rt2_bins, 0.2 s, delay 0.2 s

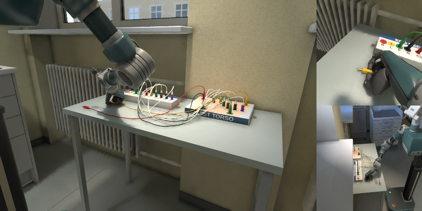R 477 49 -3, 1 43 -90, 100 -2 0, 0, tips 18 35 105, 22 57 107, 7 43 65, -10 41 58, -22 41 53. Base. Camera -282 -678 338, 82 47 -32, 50 -87 1

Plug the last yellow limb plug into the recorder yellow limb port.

0 128 126 135 124 128 130 255 128 128 128 128 128 128 128 128 128 128 128 128 128 128 128 128 128 128
